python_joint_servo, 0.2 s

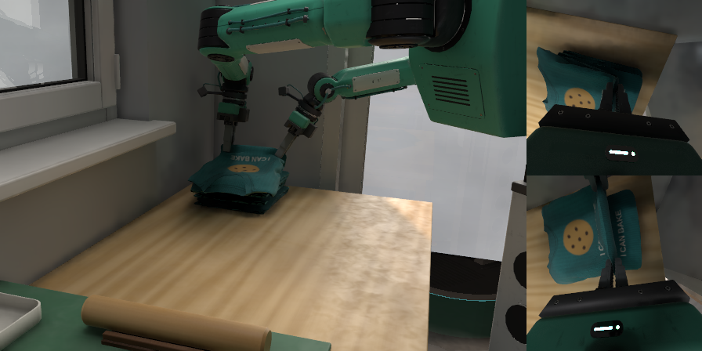R joints 75 8 -97 78 -109 49 30, 632 151 881, 22 45 -87, 72 -67 -17, 5. L joints 82 25 -102 57 87 -82 -100, 733 264 883, -9 15 -98, 72 -68 -17, 7. Torso joints 692. Base. Camera -681 875 1219, 86 -44 -26, -45 -89 4
right.servo_j([1.303, 0.131, -1.690, 1.355, -1.900, 0.850, 0.527])
right.gripper.move(0.005)
left.servo_j([1.435, 0.443, -1.779, 1.000, 1.526, -1.434, -1.747])
left.gripper.move(0.007)
torso.move(0.692)
base.move(0.000, 0.000, 0.000)

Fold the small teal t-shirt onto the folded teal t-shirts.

right.servo_j([1.293, 0.130, -1.688, 1.319, -1.865, 0.853, 0.479])
right.gripper.move(0.000)
left.servo_j([1.421, 0.398, -1.782, 0.936, 1.518, -1.434, -1.762])
left.gripper.move(0.006)
